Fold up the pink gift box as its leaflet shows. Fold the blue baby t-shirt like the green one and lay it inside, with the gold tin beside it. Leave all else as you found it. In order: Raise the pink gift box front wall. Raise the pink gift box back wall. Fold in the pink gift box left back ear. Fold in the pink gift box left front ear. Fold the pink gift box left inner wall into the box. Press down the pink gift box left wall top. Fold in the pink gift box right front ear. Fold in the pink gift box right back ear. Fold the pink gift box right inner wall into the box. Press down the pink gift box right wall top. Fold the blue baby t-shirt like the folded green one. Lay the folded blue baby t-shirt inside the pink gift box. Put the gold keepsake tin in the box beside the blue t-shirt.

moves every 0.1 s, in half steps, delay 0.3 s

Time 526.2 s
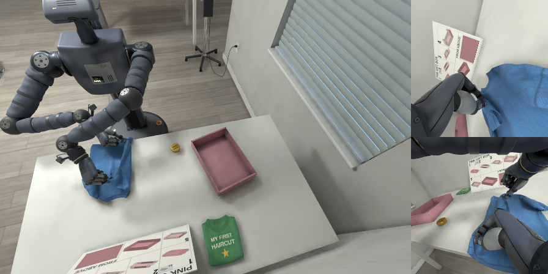C558 R405713375581558512521492403000t513540625i517553626m507545563r490543556l478542551e282694381 L400711321560580505481508598000t517462625i517448626m507455563r490457556l478458551e429652389

R492510497 L493514494e474524501
R498504501501500497500
hold
hold
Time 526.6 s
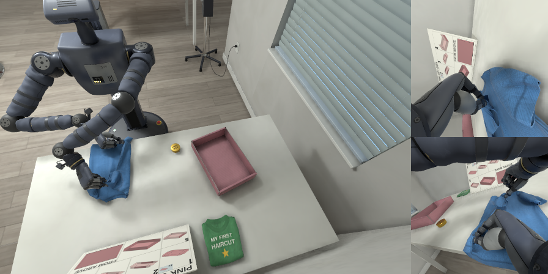C558 R402717374586550514520492402000t513540625i517553626m507545563r490543556l478542551e276697387 L397716318570571506483508598000t517462625i517448626m507455563r490457556l478458551e419659390

hold
R497502499500492500500 L504500503499500498500
R496502500500484500500 L510500507501500497500e510508498
R495502498498482501500 L512500507501500497500e514512498
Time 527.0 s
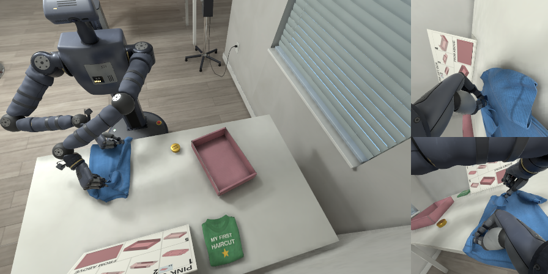C558 R402717374586549514520492402000t513540625i517553626m507545563r490543556l478542551e275698388 L397717318570572506483508598000t517462625i517448626m507455563r490457556l478458551e418661390

R495500498500482500500 L512500507501500497500e518510500
R495502498500482500500 L511500508501500497500e513506499
R496500500500482500500 L510500507501500497500e513508500
R497500499500488500500
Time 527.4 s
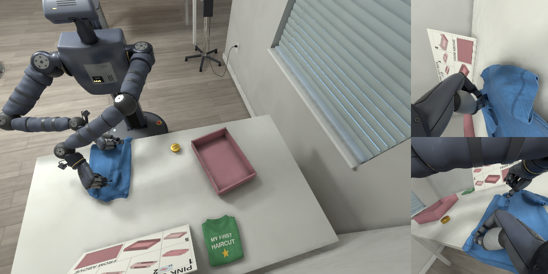C558 R401717374584549521529491405000t513540625i517553626m507545563r490543556l478542551e273694387 L398717319571570506483508598000t517462625i517448626m507455563r490457556l478458551e420662390

L503500501
hold
hold
hold
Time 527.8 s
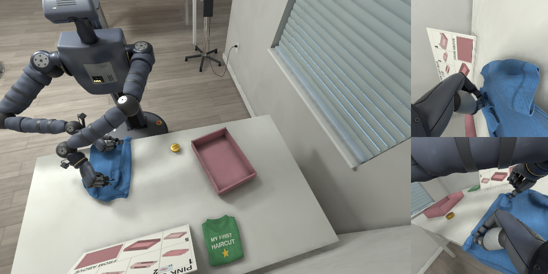C558 R400717374581549531540491409000t513540625i517553626m507545563r490543556l478542551e271688385 L400717320572569507483508598000t517462625i517448626m507455563r490457556l478458551e423664390

R498500501 L493500499
R496500502 L488502497e488512503
R495502503 L485502496e484516503
R495502503 L488502497e486514502
L492500497
hold
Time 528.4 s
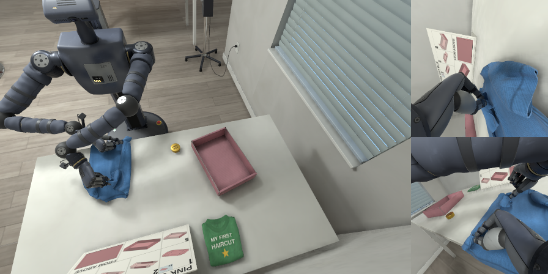C558 R399718374581549531540491409000t513540625i517553626m507545563r490543556l478542551e271688385 L399717320572569507483508598000t517462625i517448626m507455563r490457556l478458551e421665390

hold
hold
Rt503520492
Rt503513495i502487495m500499502r500499502l500499501 Lt499486495i502512496m500500502r500500502l500501501
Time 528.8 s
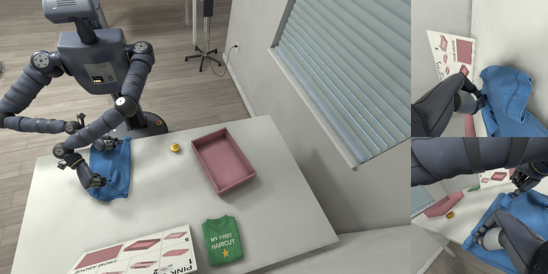C558 R399718374581549531540491409000t513540625i517553626m507545563r490543556l478542551e270688386 L397717319572569507483508598000t517462625i517448626m507455563r490457556l478458551e419666390

Rt502500498i500500498m500499506r500499504l501498506 Lt498498498i500498499m500501506r500501503l500501503
Rt502491499i499510499m500497509r500497507l501498505 Lt498507499i499489500m500503509r500502508l501503506
Rt502490500i499511499m500499508r500498508l500499504 Lt498509499i499488499m500501508r500501505l501502507
Rt501490500i498511500m500499504r500499505 Lt499509500i499488499m500500506
Rt500496500i499505500m500500502r500500503l500500502 Lt499504500i499495500m500500502r500500502
Rt500499500i500501500m500501502 Lm500500501r500500502l500500502
Li500501501r500500502
